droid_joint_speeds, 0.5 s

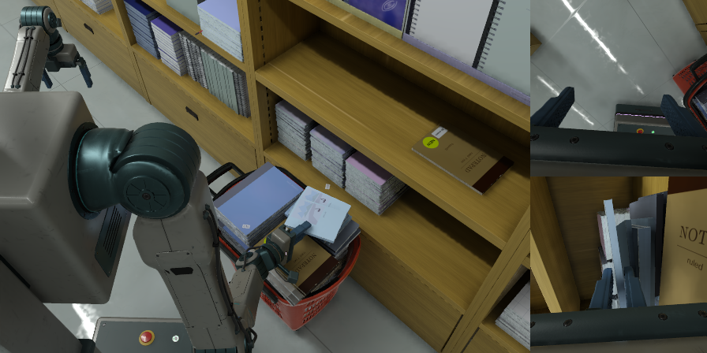R joints -17 6 70 -107 -43 41, 404 -438 180, 73 -65 -21, -16 14 -98, 14. L joints 44 0 62 0 -107 0, 724 240 446, 0 0 -100, 0 -100 0, 110. Torso joints 715. Camera -351 -446 1373, 62 9 -78, 5 -100 -7

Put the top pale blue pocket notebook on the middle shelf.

[0.00, 0.00, 0.00, 0.00, 0.00, 0.00, 1.00, 0.00, 0.00, 0.00, 0.00, 0.00, 0.00, 0.00, 0.000]
